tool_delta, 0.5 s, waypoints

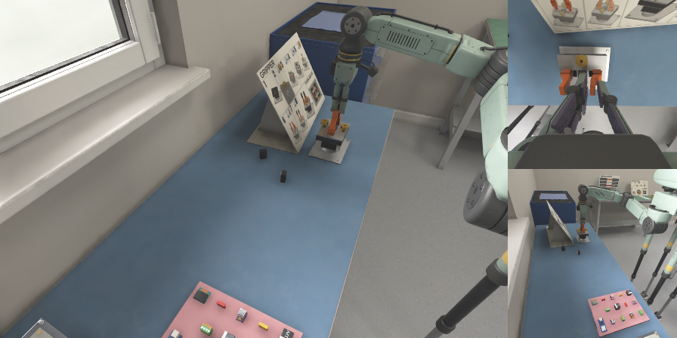R 266 470 843, 0 100 0, 45 0 89, 17. Base. Camera 627, -1 66 75, 100 2 0

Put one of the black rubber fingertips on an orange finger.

R520465461500500490503 B500500500
